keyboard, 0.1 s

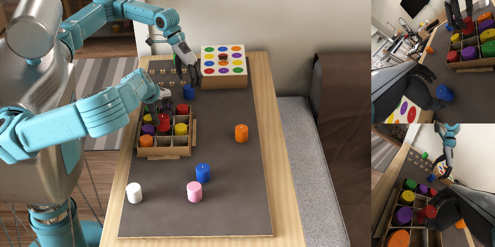R -132 891 1160, 1 100 0, 53 -1 85, 34, tips 15 23 124, 24 72 125, 7 73 125. L -52 910 1392, 0 100 0, -68 0 73, 56, tips 15 -11 124, 24 -82 125, 7 -82 125. Base. Camera 997, -4 62 78, 100 6 0

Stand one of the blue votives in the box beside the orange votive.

R> x15 L> x1
